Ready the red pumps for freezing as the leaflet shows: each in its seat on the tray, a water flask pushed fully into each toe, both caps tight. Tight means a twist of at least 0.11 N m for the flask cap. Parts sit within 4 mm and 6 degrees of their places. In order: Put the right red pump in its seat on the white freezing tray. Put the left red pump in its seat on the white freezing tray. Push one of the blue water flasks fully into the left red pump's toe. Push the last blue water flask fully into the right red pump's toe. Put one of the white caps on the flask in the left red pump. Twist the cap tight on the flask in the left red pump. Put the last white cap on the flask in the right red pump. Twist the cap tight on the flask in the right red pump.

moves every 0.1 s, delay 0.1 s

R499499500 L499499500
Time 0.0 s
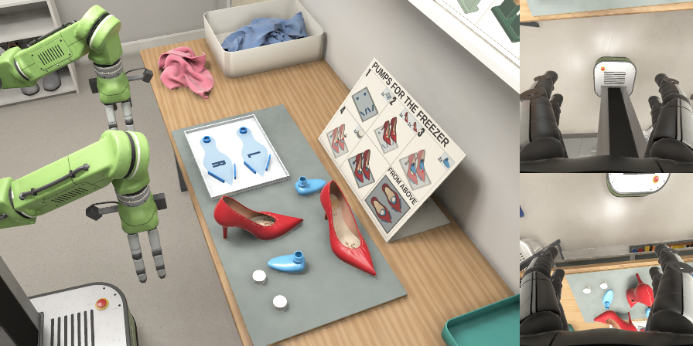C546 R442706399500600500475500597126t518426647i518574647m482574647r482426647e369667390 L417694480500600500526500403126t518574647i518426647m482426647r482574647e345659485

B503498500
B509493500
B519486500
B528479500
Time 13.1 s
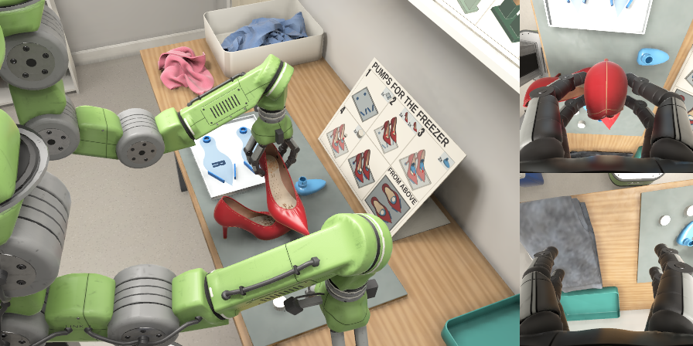C546 R530696346500600500475500597126t518426647i518574647m482574647r482426647e457658337 L500715474501600499592500539046t519530646i518469646m482468646r482532646e432671442

L460504552500502500500
L460505552
L460507551500501500500
L460507551500501500500
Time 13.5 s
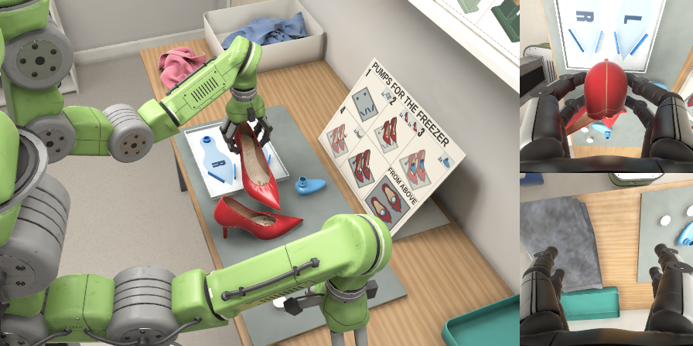C546 R530695346500600500475500597126t518426647i518574647m482574647r482426647e458658337 L484717495501600498593500537046t519530646i518469646m482468646r482532646e426672447

L461508551500501500500
L461508551500501500500
L461510549500501500500
L463512546500501500500
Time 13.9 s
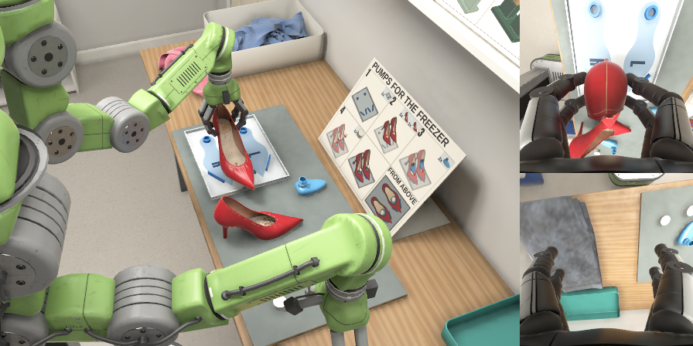C546 R530695346500600500475500597126t518426647i518574647m482574647r482426647e458658337 L471721513501600497593500536046t519530646i518469646m482468646r482532646e423671456

L471514537
L480513526
L489508512501501500500
L496502503
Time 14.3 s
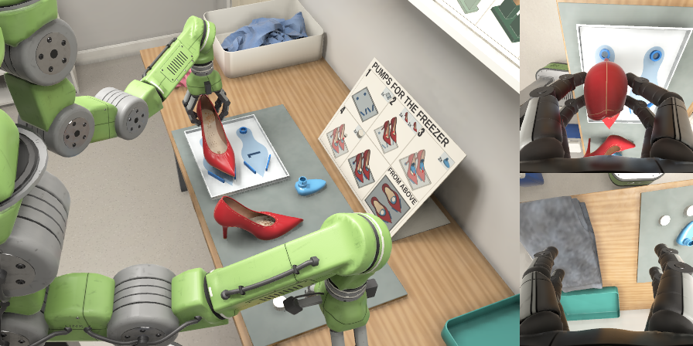C546 R530695346500600500475500597126t518426647i518574647m482574647r482426647e458658337 L460727527501600497594500535046t519530646i518469646m482468646r482532646e422671462

hold
hold
hold
L499499499
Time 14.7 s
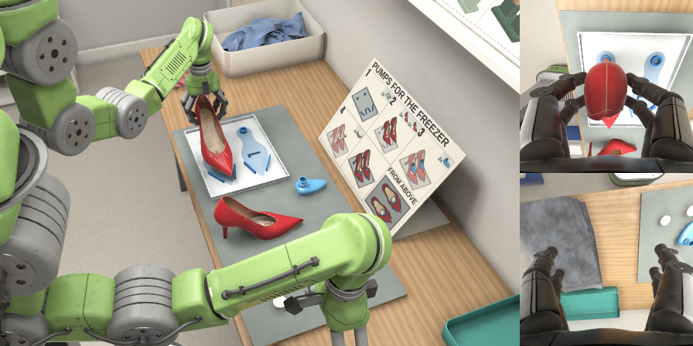C546 R530695346500600500475500597126t518426647i518574647m482574647r482426647e458658337 L460727527501600498594500534046t519530646i518469646m482468646r482532646e422671462

L499499498
hold
L500499498
hold
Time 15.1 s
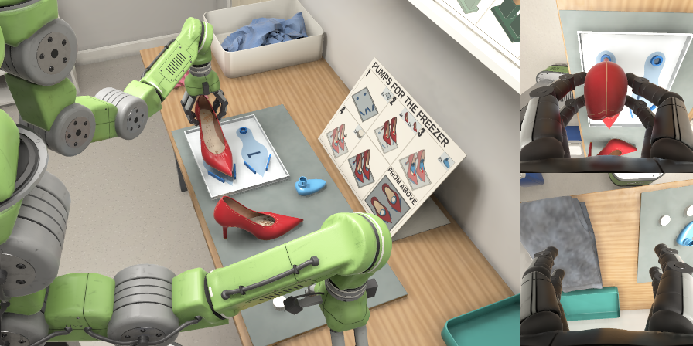C546 R530695346500600500475500597126t518426647i518574647m482574647r482426647e458658337 L460727527501600498594500534046t519530646i518469646m482468646r482532646e422672461

hold
hold
L499502497499499500500
L499506495498499500500
L500509496
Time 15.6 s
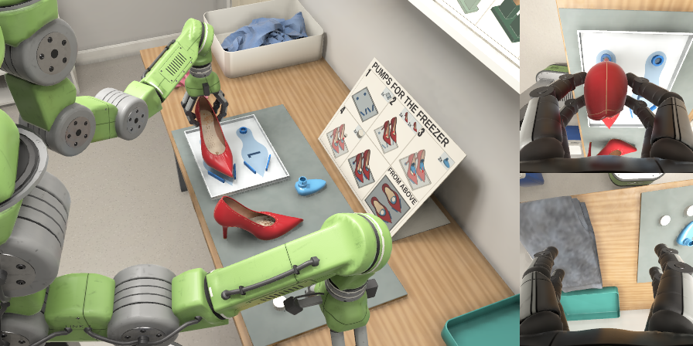C546 R530695346500600500475500597126t518426647i518574647m482574647r482426647e458658337 L460729526501600496594500535046t519530646i518469646m482468646r482532646e422672461

L500508498
L499507499
L499506499
L499503499
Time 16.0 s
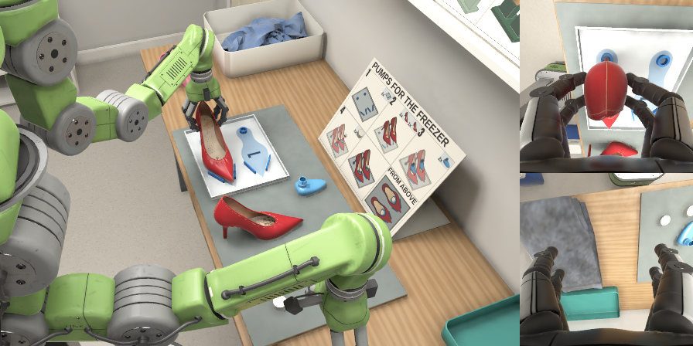C546 R530695346500600500475500597126t518426647i518574647m482574647r482426647e458658337 L460733526501600496594500535046t519530646i518469646m482468646r482532646e422673461

hold
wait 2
Lt500486496i500521494m500522494r500478494
Lt500501500i500501500m500501500r500499500
Li500499500m500499500r500501500
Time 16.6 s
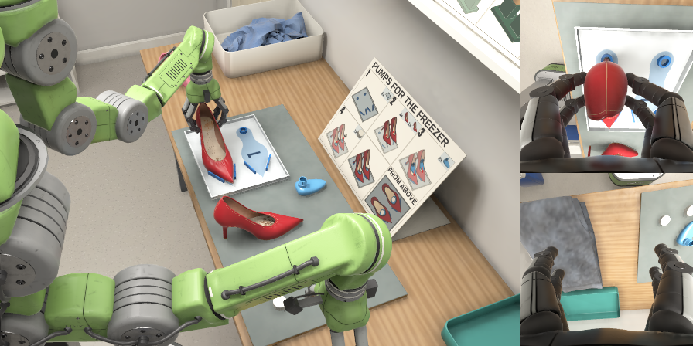C546 R530695346500600500475500597126t518426647i518574647m482574647r482426647e458658337 L460733526501600496594500535047t519531646i518468646m482467646r482533646e422673461

Lt500501500i500499500m500499500r500501500
Lt500501500i500499500m500499500r500501500
Lt500502500i500498500m500498500r500502500
Lt500509500i500491500m500492500r500508500
Lm500492500
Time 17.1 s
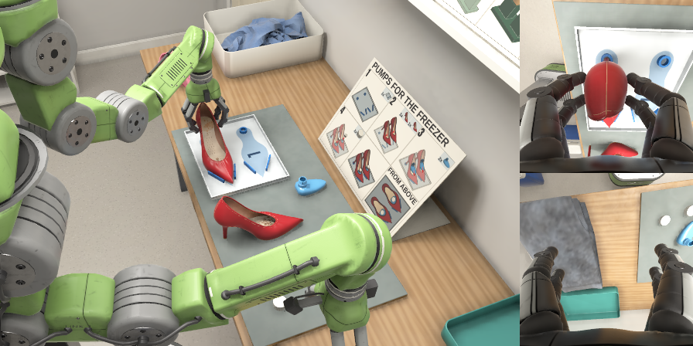C546 R530695346500600500475500597126t518426647i518574647m482574647r482426647e458658337 L460733526501600496594500535060t519538646i518462646m482462646r482539646e422673461

Lm500495500r500505500
Lt500502500
Lt500501501i500499501
Lt500500501i500500501
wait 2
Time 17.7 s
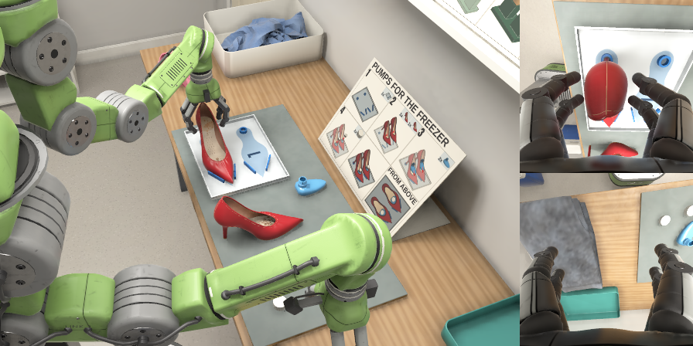C546 R530695346500600500475500597126t518426647i518574647m482574647r482426647e458658337 L460733526501600496594500535068t519542647i518458647m482458646r482542646e422673461

L499491499
L499482499
L499468500
L499459500
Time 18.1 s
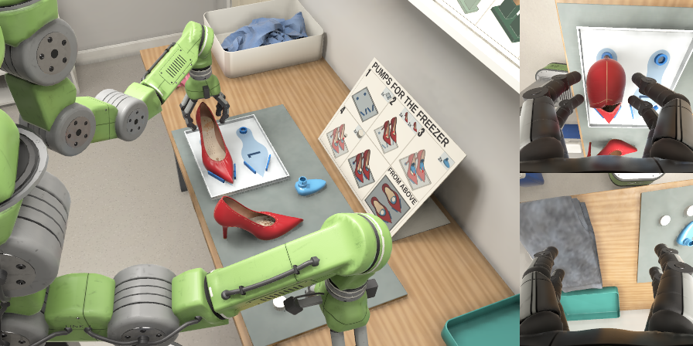C546 R530695346500600500475500597126t518426647i518574647m482574647r482426647e458658337 L460724526502600496594500535068t519542647i518458647m482458646r482542646e422671461

L499457499
L499462499
L500476499
hold
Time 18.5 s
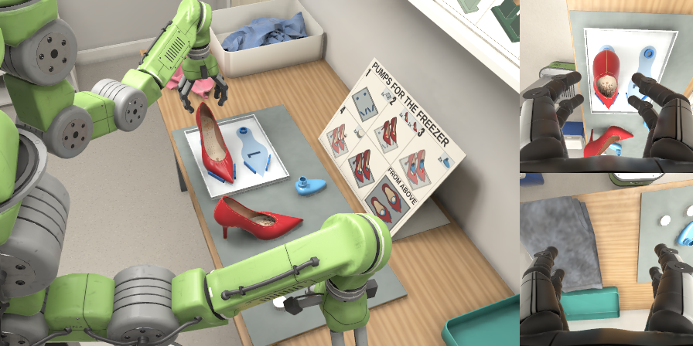C546 R530695346500600500475500597126t518426647i518574647m482574647r482426647e458658337 L460712526502600496594500535068t519542647i518458647m482458646r482542646e422665462

hold
L499499500
hold
hold
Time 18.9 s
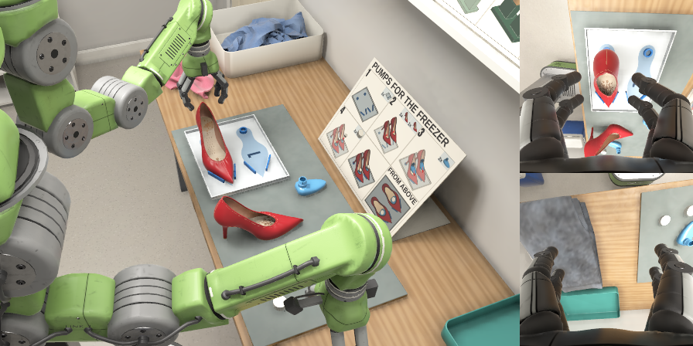C546 R530695346500600500475500597126t518426647i518574647m482574647r482426647e458658337 L460711526501600496594500535068t519542647i518458647m482458646r482542646e423665463

hold
L499498499
hold
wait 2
L502498488500494500500t500504500i500496500m500496500r500504500
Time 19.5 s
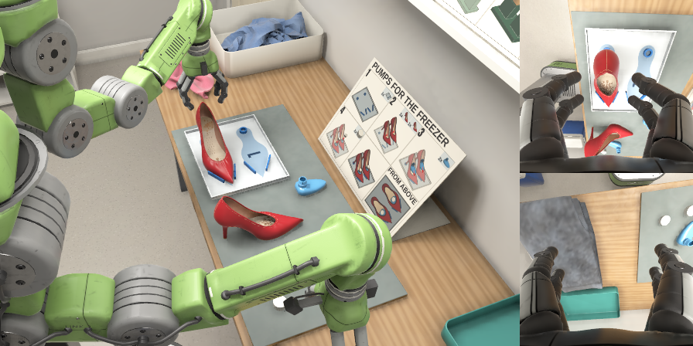C546 R530695346500600500475500597126t518426647i518574647m482574647r482426647e458658337 L460711526501600496594500535068t519542647i518458647m482458646r482542646e423665463

L505497475500488500500
L509497459500480500500
L512496448501475500500r500502500
Re501501500 L515496440501471501500e489506462
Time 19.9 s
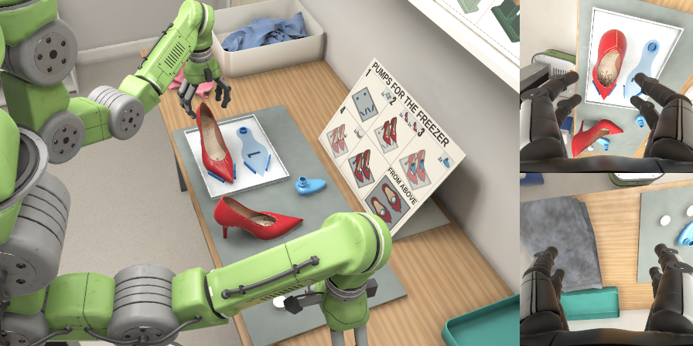C546 R530695346500600500475500597126t518426647i518574647m482574647r482426647e458658337 L464710509502600498579499562075t519546647i518454647m482455646r482545646e420669452

L516495437500469501500
L516496437499468501500
L516498437499468500500
L516499437499468501500
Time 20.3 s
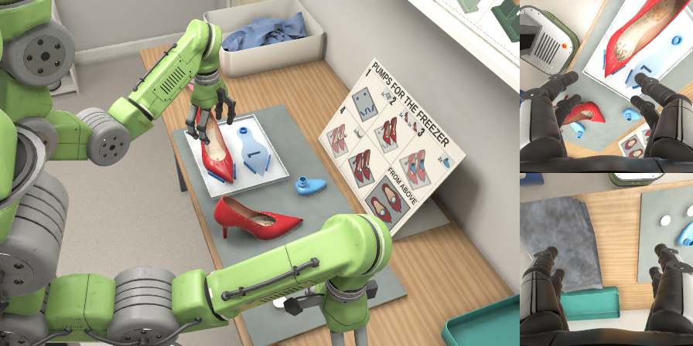C546 R530696346500600500475500597126t518426647i518574647m482574647r482426647e458659337 L471708483502600500544499590075t519546647i518454647m482455646r482546646e415671438

L515499437499469501500
L516500438499469501500
L516501437499468501500
L515503439499469501500
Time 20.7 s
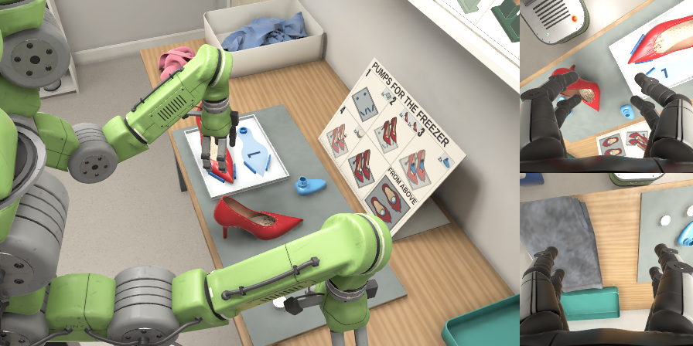C546 R530695346500600500475500597126t518426647i518574647m482574647r482426647e458659337 L477709461501600501507499600075t519546647i518454647m482455646r482546646e411674432

L514505443499472500500
L511509456499478500500
L507511470498484500500
L503508485498492500500
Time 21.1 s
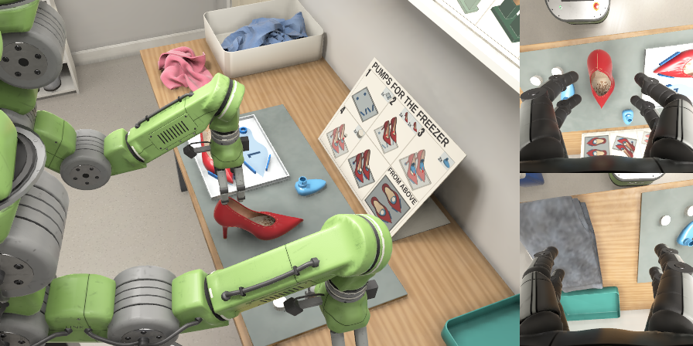C546 R530696346500600500474500597126t518426647i518574647m482574647r482426647e458659337 L482712442499600501473499596075t519546647i518454647m482455646r482546646e411677430

hold
L500500499
hold
hold
hold
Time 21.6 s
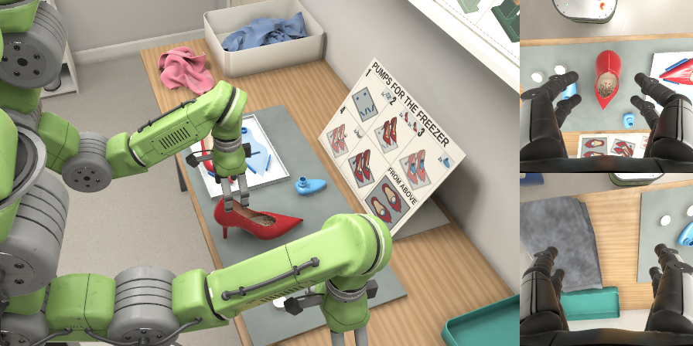C546 R530695346500600500475500597126t518426647i518574647m482574647r482426647e458659337 L482713441500600500472500596075t519546647i518454647m482455646r482546646e411678430

hold
hold
L499500501
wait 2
L499500500
hold
L499506500
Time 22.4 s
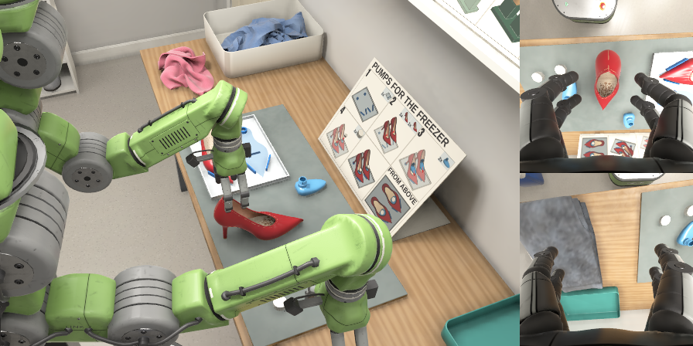C546 R530696346500600500475500597126t518426647i518574647m482574647r482426647e458659337 L482713441500600500472500596075t519546647i518454647m482455646r482546646e411678430

L498518501e495507499
L498530502501499500500e493509499
L498537502
L498536501500499499500
